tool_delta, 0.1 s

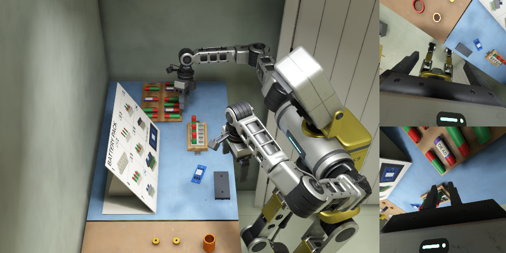R -18 1405 1563, -5 95 -31, 43 30 85, 27. L 140 1149 1011, 0 100 0, -36 0 93, 110. Base. Camera 1484, 0 70 71, 100 0 0

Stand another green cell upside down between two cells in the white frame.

R505498503493510485500 L500500500 B500500500
